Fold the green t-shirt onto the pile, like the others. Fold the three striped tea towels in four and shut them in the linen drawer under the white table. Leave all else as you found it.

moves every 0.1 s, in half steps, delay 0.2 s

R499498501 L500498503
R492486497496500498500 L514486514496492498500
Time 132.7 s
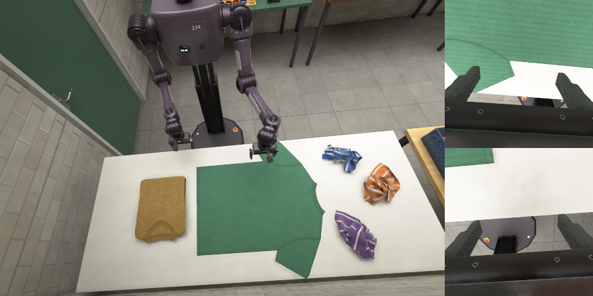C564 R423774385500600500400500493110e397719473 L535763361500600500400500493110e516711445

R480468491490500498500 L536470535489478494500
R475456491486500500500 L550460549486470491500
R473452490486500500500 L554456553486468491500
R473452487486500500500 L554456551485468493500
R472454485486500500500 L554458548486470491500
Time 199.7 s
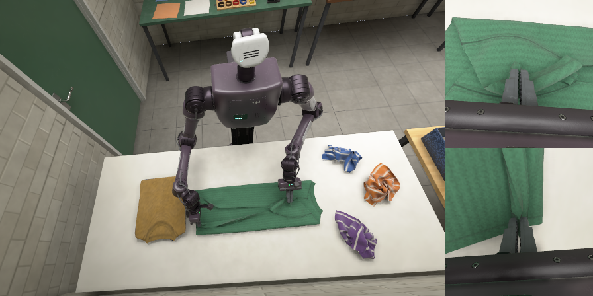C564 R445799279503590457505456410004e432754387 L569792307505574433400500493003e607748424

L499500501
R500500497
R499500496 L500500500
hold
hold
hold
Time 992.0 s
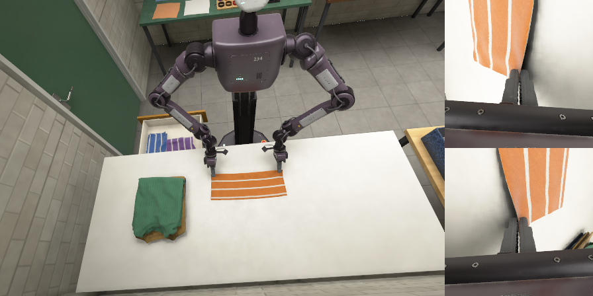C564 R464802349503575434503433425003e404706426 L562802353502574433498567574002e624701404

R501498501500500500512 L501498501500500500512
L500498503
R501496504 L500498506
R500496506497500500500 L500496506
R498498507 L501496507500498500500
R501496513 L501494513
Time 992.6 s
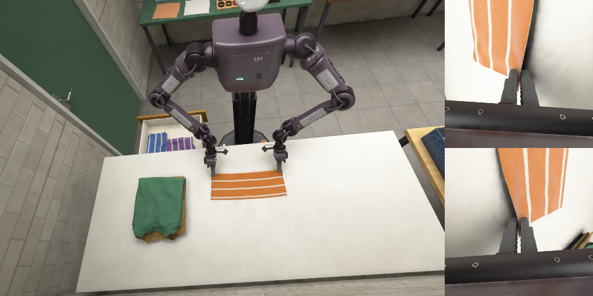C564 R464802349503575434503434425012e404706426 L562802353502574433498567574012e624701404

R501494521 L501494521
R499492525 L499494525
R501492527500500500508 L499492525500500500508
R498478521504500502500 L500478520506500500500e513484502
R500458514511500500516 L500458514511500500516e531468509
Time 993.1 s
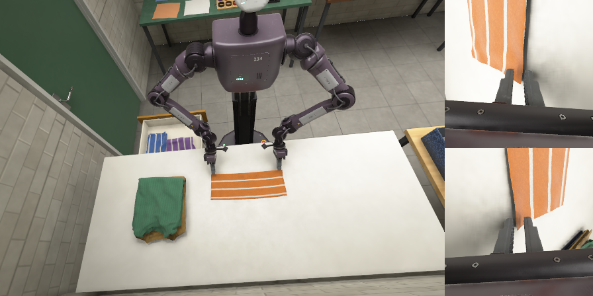C564 R464800354503574433503433426015e403705427 L562800357503574433497567574014e625701405

R501446507514500500500 L500446508514500500500e539464521
R501444507516500502503 L500444511516500502519e539466529
R516456502516510496500 L511452506514494506500
R537476495514522489503e513516485 L527466502510484510503
R553486488513528485500 L535476499507478513500
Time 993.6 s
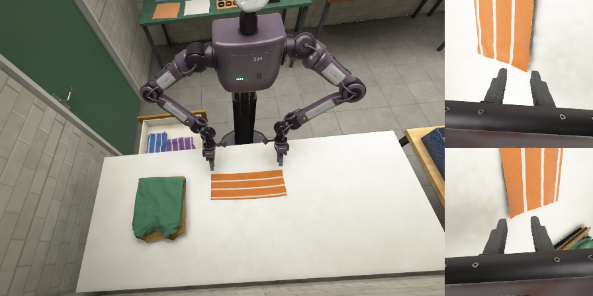C564 R464788357502581442502442419034e397697427 L562788361502582442496558582033e632693409

R555488486513530485504 L538476497507478513504
R553490488513530485500 L537476498508478514500
R551488490512530486503 L534476498508476514503
R551488490513530488500 L535476499508476511500
R551488487513530485503 L535474499508478511503
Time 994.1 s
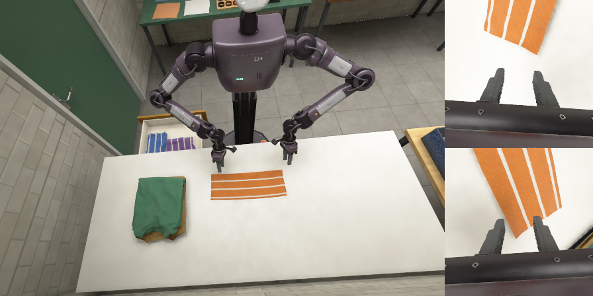C564 R477785353499587451475453416041e405707426 L571782360503586449475550583040e640687418

R550488488513530485500 L534476498507478513500
R551488490512530486504 L535476499507476513504
R554488490512530486500 L535476499508476514500
R553488488514530486500 L534474498508478514500
R543494490510532487500 L526478498505480511500
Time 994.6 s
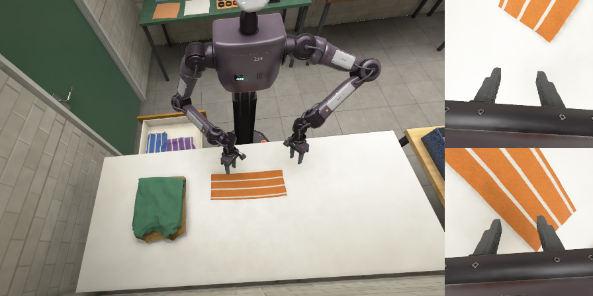C564 R493781349499593464442470424051e427725431 L582774359502590456448538577050e644680423

R527500491507532490503 L517486500501482507503
R517504492506532492500 L513490502500482506500
R516506493506532492500 L513490502501484507500
R516506493504532493500 L513488502500484508500
R519506493504532493503 L514488503498482507503
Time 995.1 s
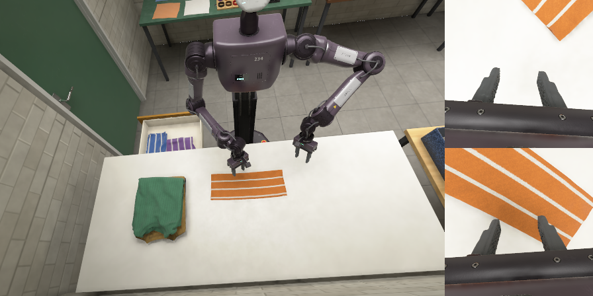C564 R502781346500596473419484444054e445732431 L588770358501592460432530566053e646675427

R520506495506532492500 L513490505498482507500
R519506493506532492500 L511490503500484508500
R517506492506532492500 L513490502501484507500
R519506493506532492504 L513488502500484506504
R517506495504532493500 L513488502498484507500
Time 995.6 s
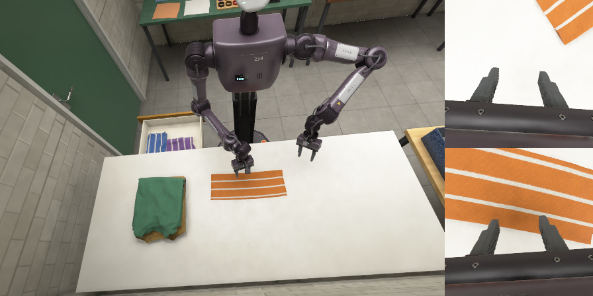C564 R508783344499598478405493471057e453733428 L593767359501592460420525554056e647672430

R517506495504532493500 L513490502498482507500
R511502495503522494500 L508492503500488506500
R504500499
R499500501499502499500
hold
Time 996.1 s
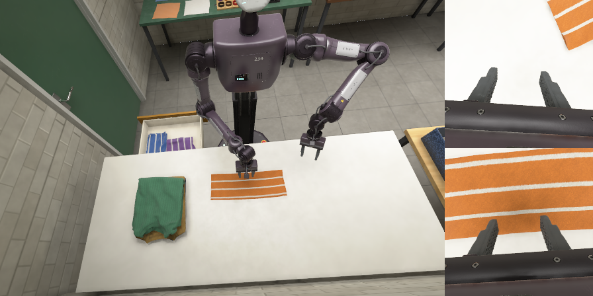C564 R512785342500599483400499496061e459733425 L596765359501591460412520543060e648669432

R497498503500500500500
hold
hold
hold
hold
R500518489504500499500
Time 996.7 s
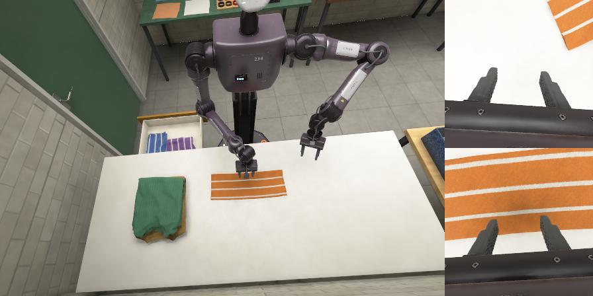C564 R512785342500598483400499497061e459733425 L596765359501591460412520543060e648668433

R505540476507502499500
R506546472508502500500
R506544472510502499500 L497500500
R503546480510502499500
R502544490510500499500
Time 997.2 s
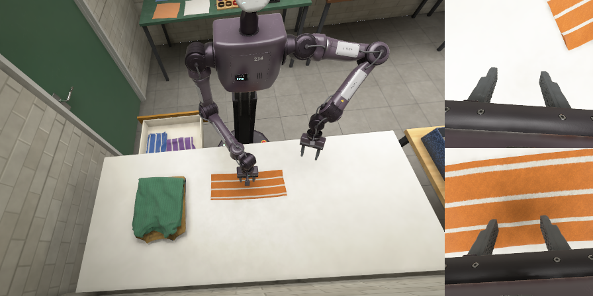C564 R514794336500599489400500498061e464732420 L596765359501592460412520543060e648669433

R499530496507500499500
R499516501
R499510501503500500500
R497510503
R499506501
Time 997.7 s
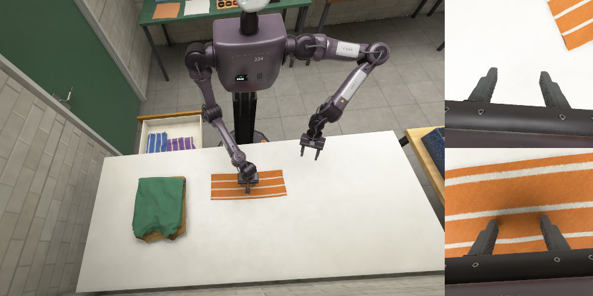C564 R514803334500600496400500498061e469730414 L596765359501591460412520543060e648669432

L499498501
hold
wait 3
R496498501
hold
hold
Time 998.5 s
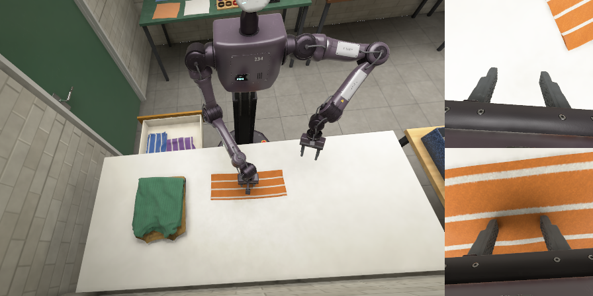C564 R514804334500600497400500498061e470729413 L596765359501591460412520543060e648669432

R497500503
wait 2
R499502501
R499506501
R499506501
R499508501
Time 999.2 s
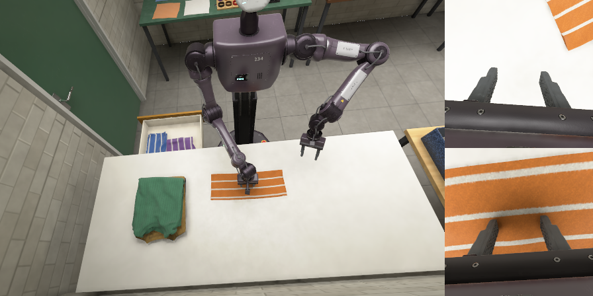C564 R514805334500600497400500498061e470729413 L596765359501591460412520543060e648669432

hold
hold
R497508503
hold
hold
R497508503500500500492
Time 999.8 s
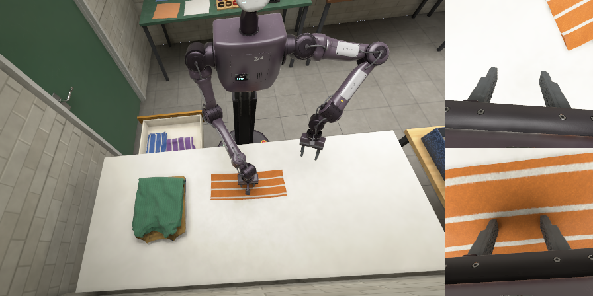C564 R514805334500600497400500498061e470729412 L596765359501591460412520543060e648669432

R497506503
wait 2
R498508504499500499496
hold
R497508506500500500492
hold
R496508504501500499497
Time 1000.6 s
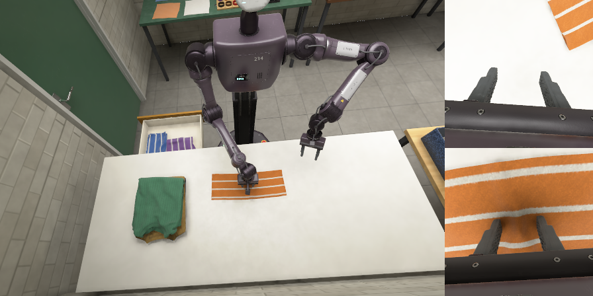C564 R514805334500600496400500498050e470729412 L596765359501591460412520543060e648669432

hold
R496508504500500500492
hold
R498506504500500500497
hold
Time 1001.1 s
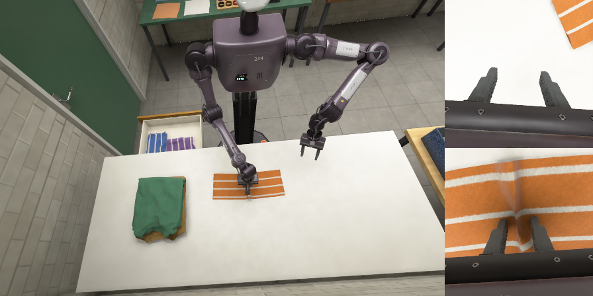C564 R514805334500600497400500498032e470729412 L596765359501591460412520543060e648669432

R498508504500500500492
hold
R496508504500500500497
hold
R496508504501500499492
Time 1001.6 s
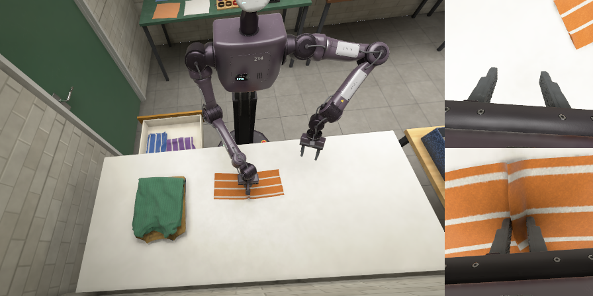C564 R514805334500600496400500498021e470729412 L596765359501591460412520543060e648669432

hold
hold
hold
R497508506500500500495
hold
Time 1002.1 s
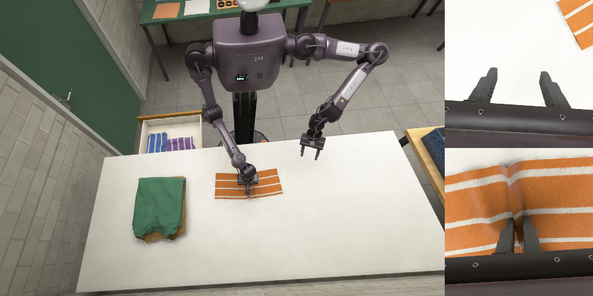C564 R514805334500600497400500498012e470729412 L596765359501591460412520543060e648669432

R497508506500500500497
hold
hold
hold
R499498501
Re493496487
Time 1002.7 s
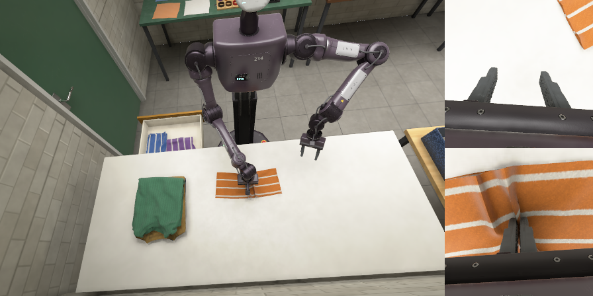C564 R514805333500600497400500498004e470729412 L596765359501591460412520543060e648669432

R499500501e488494479
Re485492476
Re488490473
Re488488470
Re488486467
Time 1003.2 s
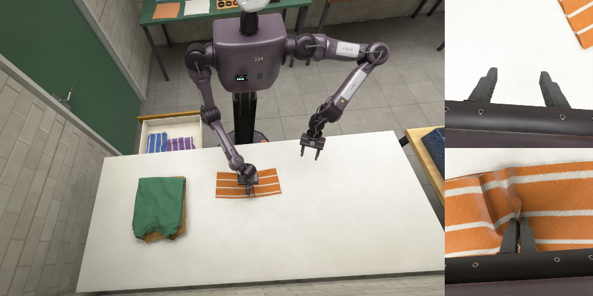C564 R514805333500600496400500498004e467728409 L596765359501591460412520543060e648669432

R499500501e489484466
Re491480464
Re489478463
Re490478460
Re491476459
